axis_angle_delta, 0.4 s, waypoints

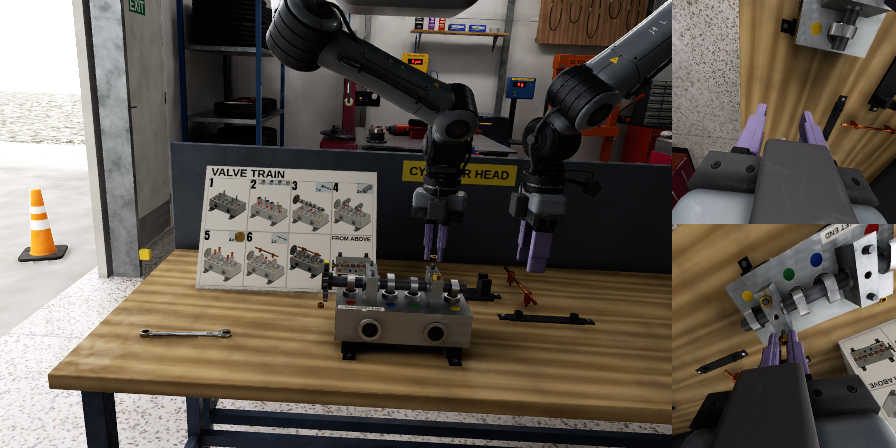R 180 81 169, 0 0 -100, -24 -97 0, 12. L 276 231 201, 0 0 -100, -100 0 0, 46. Base. Camera 1118 -81 495, -96 -3 -28, -5 100 4

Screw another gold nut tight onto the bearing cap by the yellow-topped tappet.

right position: 0.0 -0.1 -0.8; gripper: 0.0
left position: 0.0 0.0 0.0
base: 0.0 0.0 0.0
